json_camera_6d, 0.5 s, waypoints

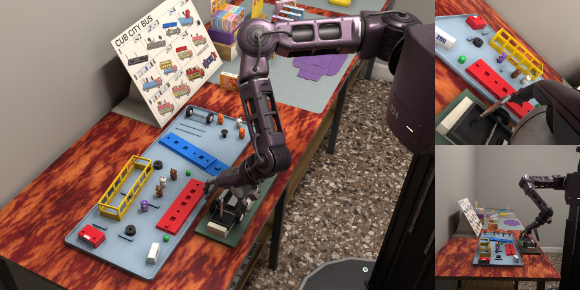R 23 140 1227, -2 75 66, -90 -30 32, 81, tips 11 -14 102, 19 91 104, 4 101 103, -8 36 47, -18 35 43. Base. Camera 987, 0 -75 -66
{"arm": {"position": [0.023, 0.140, 1.227], "rotation": [-0.438, 0.584, -0.683, -0.899, -0.303, 0.317], "gripper": 0.081, "thumb": [0.011, -0.014, 0.102], "index": [0.019, 0.091, 0.104], "middle": [0.004, 0.101, 0.103], "ring": [-0.008, 0.036, 0.047], "little": [-0.018, 0.035, 0.043]}, "base": [0.000, 0.000, 0.000]}

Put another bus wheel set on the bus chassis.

{"arm": {"position": [0.015, 0.121, 1.235], "rotation": [-0.439, 0.585, -0.682, -0.898, -0.303, 0.318], "gripper": 0.081, "thumb": [0.013, -0.011, 0.103], "index": [0.020, 0.089, 0.104], "middle": [0.005, 0.090, 0.105], "ring": [-0.008, 0.034, 0.053], "little": [-0.018, 0.033, 0.048]}, "base": [0.000, 0.000, 0.000]}
